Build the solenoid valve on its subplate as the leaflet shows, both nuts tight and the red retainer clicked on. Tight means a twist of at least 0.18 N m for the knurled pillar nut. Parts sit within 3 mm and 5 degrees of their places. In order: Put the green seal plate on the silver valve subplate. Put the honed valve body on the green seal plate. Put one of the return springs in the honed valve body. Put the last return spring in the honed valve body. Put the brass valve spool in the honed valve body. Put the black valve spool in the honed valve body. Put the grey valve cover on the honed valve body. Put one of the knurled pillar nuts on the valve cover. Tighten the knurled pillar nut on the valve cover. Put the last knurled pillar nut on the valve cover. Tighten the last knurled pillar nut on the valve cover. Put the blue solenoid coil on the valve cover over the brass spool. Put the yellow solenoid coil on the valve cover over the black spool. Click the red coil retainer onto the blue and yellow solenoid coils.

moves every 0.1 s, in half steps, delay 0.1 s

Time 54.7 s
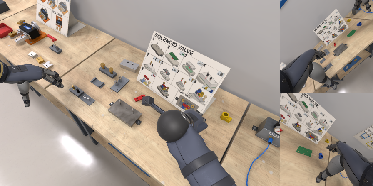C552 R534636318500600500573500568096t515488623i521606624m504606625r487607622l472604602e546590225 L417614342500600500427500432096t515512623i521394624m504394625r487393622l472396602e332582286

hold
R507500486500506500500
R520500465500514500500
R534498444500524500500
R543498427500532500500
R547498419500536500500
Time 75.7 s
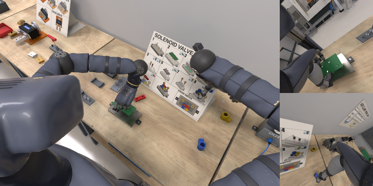C552 R570635352500600500600500507096t515488623i521606624m504606625r487607622l472604602e584580280 L476681372496600503562500579031t516485608i516422609m506455564r490457556l478458551e422615379

hold
hold
hold
L500506500
L500512500
L500510500
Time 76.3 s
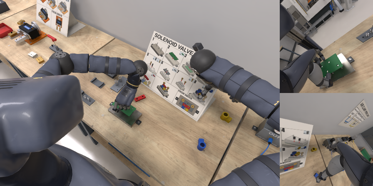C552 R570635352500600500600500507096t515488623i521606624m504606625r487607622l472604602e584580280 L476682372496600503562500579031t516485608i516422609m506455564r490457556l478458551e422615379

hold
hold
hold
hold
L500514500
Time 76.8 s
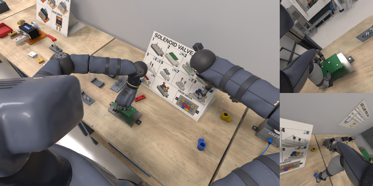C552 R570635352500600500600500507096t515488623i521606624m504606625r487607622l472604602e584580280 L476683372496600503562500579031t516485608i516422609m506455564r490457556l478458551e422616379

L500528500
L500534498
L502532500
L502526500e508506499
L500518498
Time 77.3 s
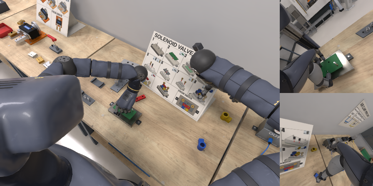C552 R570635352500600500600500507096t515488623i521606624m504606625r487607622l472604602e584580280 L476691372496600503562501579031t516484608i516421609m506455564r490457556l478458551e423620378

hold
L500502500
hold
hold
Lt500494499i501507498m500500499
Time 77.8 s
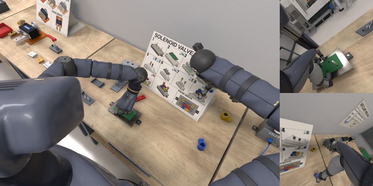C552 R570635352500600500600500507096t515488623i521606624m504606625r487607622l472604602e584580280 L476692372496600503562500579031t516484608i516421609m506455563r490457556l478458551e424620378

Lt500498500i500502500
Lt500501501i500499501m500500501
Lt499502503i499498504m500500501
Lt499504505i499496506
Li500497504m500501504r500501502l501502504
Lt500503503m500501507r500502506l500501503
Lr500502506l500501502
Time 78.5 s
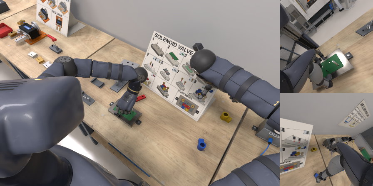C552 R570635352500600500600500507096t515488623i521606624m504606625r487607622l472604602e584580280 L476692372496600503562500579036t515488613i515418615m506456565r490457557l478459552e424620378

Lt499501501i500499500r500501504l500500502
Lm500500501
Lt500501500
Ll500500501
Lt501502500
L500498500
L500478500l501500501
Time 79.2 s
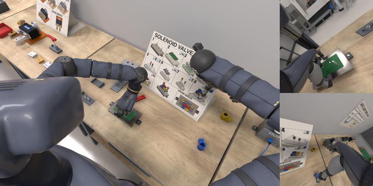C552 R570635352500600500600500507096t515488623i521606624m504606625r487607622l472604602e584580280 L476692372496600503562500579037t515489614i515417615m506456571r490459563l478460556e424620378

L500456500m500500501r500500501
L500444500m500500502r500500502l500500501
L498442500m500500502l500500502
L500454498m500500502r500500502e498470504
L500470500e502472502
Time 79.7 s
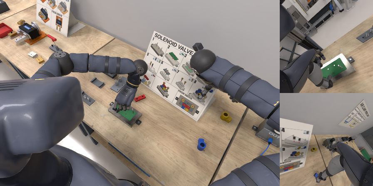C552 R570635352500600500600500507096t515488623i521606624m504606625r487607622l472604602e584580280 L476679372496600503562500579039t516490614i515417615m506457573r490460565l478460558e422615380

L500486500l500501501e502480502
Le500496500
hold
hold
Ll501500500
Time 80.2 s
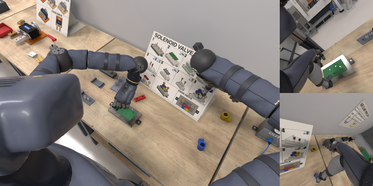C552 R570635353500600500600500507096t515488623i521606624m504606625r487607622l472604602e584579280 L476677372496600503562500579039t516490614i515417615m506457574r490460566l478461559e422611380

hold
Lt500500501i500499501m500500501
Lt500504505i500494506m500499512r500501505l500501501
Lt503512509i503486510m499488533r499499525l501503514
Lt499518508i504485508m498459546r497474549l499491538
Lt498516503i505489503m499446536r496445548l493458546
Lt500509500i503495500m499458515r498438525l491438526
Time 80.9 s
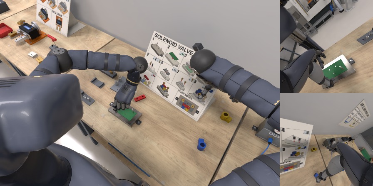C552 R570635352500600500600500507096t515488623i521606624m504606625r487607622l472604602e584579281 L476677372496600503562500579066t517503623i518401625m505442611r489457597l480464579e422611380

Lt500504499i502496499m500475501r500465505l495451504
Lm500488499r501484498l499474493
Lr501494499
Lm500498500l500495497
Lt500498501i500501500m500501500l501500500
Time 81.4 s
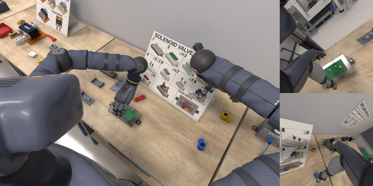C552 R570635352500600500600500507096t515488623i521606624m504606625r487607622l472604602e584579281 L476677372496600503562500579096t515512623i521394624m504394625r488395622l472397603e422611380

L500498504500494500500t500490501i500509501m500509500r500508500l500507504
L499498510500484500500t500491501i500513501m500512500r500511500l500509504
L497496516500476500500t500488501i500506501m500511500r500510499l500503502
L495496520500468500500i500504500m500505500r500503499l500501501
L495496522500464498500t500501500m500499500r500503500l500502501
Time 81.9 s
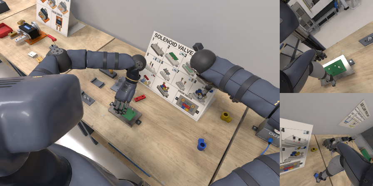C552 R570635352500600500600500507096t515488623i521606624m504606625r487607622l472604602e584579281 L476676374496600502553500585082t515502626i521406626m504405625r488405622l472405607e420612380

L496496524500464498500t500488501i500512500m500504500
L496494524500464500500t500500499i500501500m500502500
L494496524500462500500t500504498e476494502
L494496524500462498500t500506498
L496494524500464498500t500496500i500503500m500502500
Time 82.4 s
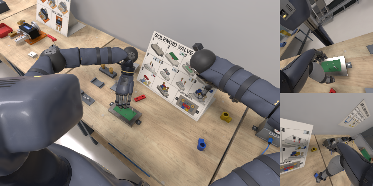C552 R570635352500600500600500507096t515488623i521606624m504606625r487607622l472604602e584579281 L474675380495600501520500598073t515497625i521410626m504409625r488407622l472408608e413612381

L497496522500464500500t501480500i500511500m500506499
L497496522500464500500t500501500i500498500m500499500
L496496524500464498500t500507499
L496496524502464498500
L496496526502464500500e474496498
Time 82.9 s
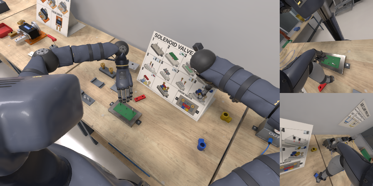C552 R570635352500600500600500507096t515488623i521606624m504606625r487607622l472604602e584579280 L473674387496600499485500599070t515495625i521410626m504409625r488407622l473408608e406612380

L496496524500464500500e474490498
L496496526500462498500
L498498526500462498500
L498498526500464500500
L496498528500464500500
